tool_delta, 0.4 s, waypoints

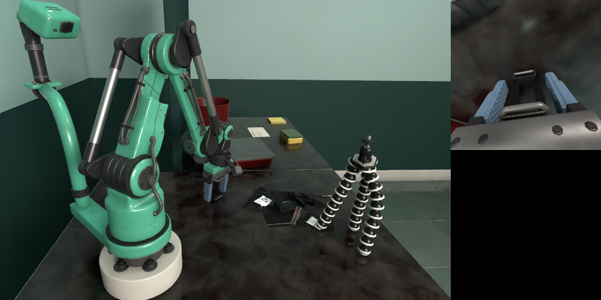R -20 396 651, -9 99 7, -62 0 -78, 52. Camera 416, 1 39 92, 100 -2 0

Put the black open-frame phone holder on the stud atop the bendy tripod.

R499500505501514500500
